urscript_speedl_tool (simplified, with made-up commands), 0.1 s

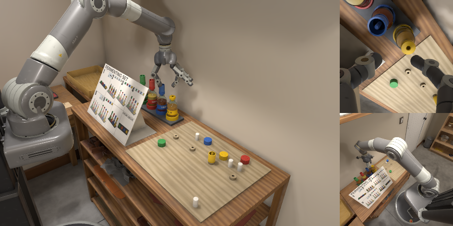R -13 572 1285, 4 100 0, 99 -4 -12, 47, tips 0 -36 176, 30 122 160, 0 35 178, -30 125 157. Base. Camera 796, 0 50 86, 100 -1 0

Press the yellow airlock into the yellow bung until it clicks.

speedl(in_tool([-0.180, 0.130, 0.056, -0.01, -0.04, 0.15]), a=5)
rq_move(175)
set_thumb([0.000, 0.000, 0.000])
set_index([0.000, 0.000, 0.000])
set_middle([0.000, 0.000, 0.000])
set_ring([0.000, 0.000, 0.000])
set_base([0.000, 0.000, 0.00])
